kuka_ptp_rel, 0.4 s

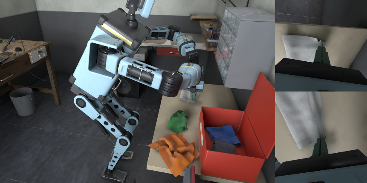R joints 111 19 -93 91 -103 75 -8, 528 -21 23, 8 14 -99, 99 -15 6, 1. L joints 119 42 -105 104 69 -63 -29, 560 188 24, 29 -7 -95, 95 -13 30, 2. Torso joints 338. Base. Camera 430 -1146 672, -19 85 -49, 97 22 0

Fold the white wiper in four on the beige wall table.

R: PTP_REL {A1 0.09, A2 -0.25, A3 0.20, A4 -0.94, A5 0.33, A6 0.01, A7 -0.79}
R: GRIP(28.0)
L: PTP_REL {A1 0.13, A2 -0.29, A3 0.29, A4 -0.98, A5 0.70, A6 -0.03, A7 -0.93}
L: GRIP(28.7)
